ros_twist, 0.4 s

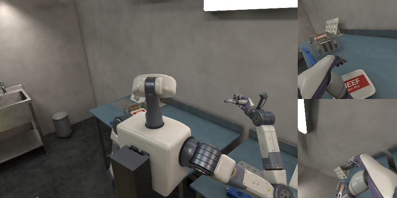R 534 -133 508, 3 100 6, 99 -3 -13, 96, tips 15 -12 123, 21 106 124, 4 106 125, -13 107 122, -28 104 102. L 443 192 90, 47 -16 -87, -61 -77 -18, 96, tips 15 18 120, 22 -111 121, 4 -113 122, -13 -113 118, -28 -109 99. Base. Camera -519 -519 1013, 66 63 -41, 66 -75 -9

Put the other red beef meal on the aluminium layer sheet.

right_twist: {linear: {x: 0.000, y: 0.000, z: 0.000}, angular: {x: 0.00, y: 0.00, z: 0.00}}
right_gripper: {position: 0.096}
right_thumb: {thumb_x: 0.000, thumb_y: 0.000, thumb_z: 0.000}
right_index: {index_x: 0.000, index_y: 0.000, index_z: 0.000}
right_middle: {middle_x: 0.000, middle_y: 0.000, middle_z: 0.000}
right_ring: {ring_x: 0.000, ring_y: 0.000, ring_z: 0.000}
right_little: {little_x: 0.000, little_y: 0.000, little_z: 0.000}
left_twist: {linear: {x: 0.014, y: -0.005, z: -0.120}, angular: {x: 0.00, y: 0.00, z: 0.00}}
left_gripper: {position: 0.096}
left_thumb: {thumb_x: 0.000, thumb_y: 0.000, thumb_z: 0.000}
left_index: {index_x: 0.000, index_y: 0.000, index_z: 0.000}
left_middle: {middle_x: 0.000, middle_y: 0.000, middle_z: 0.000}
left_ring: {ring_x: 0.000, ring_y: 0.000, ring_z: 0.000}
left_little: {little_x: 0.000, little_y: 0.000, little_z: 0.000}
cmd_vel: {linear: {x: 0.000, y: 0.000}, angular: {z: 0.000}}
